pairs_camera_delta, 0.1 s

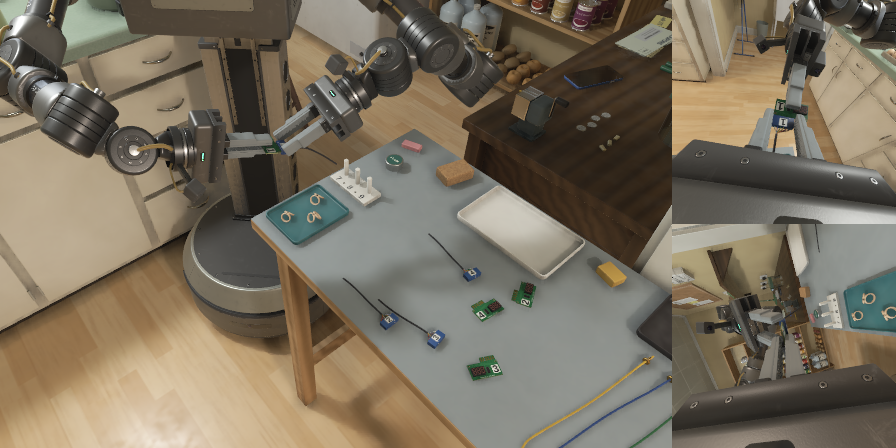R -121 -133 879, 89 -12 44, -22 74 64, 6. L -84 -139 883, -82 57 5, -43 -66 62, 30. Camera 1572, -1 -68 -73

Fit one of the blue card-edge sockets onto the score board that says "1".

R: position x=+4 y=-2 z=+2 rotation rx=+0.0 ry=-0.1 rz=-0.3 grip=-6 | L: position x=+3 y=-1 z=+2 rotation rx=-0.2 ry=-0.5 rz=+0.5 grip=-30
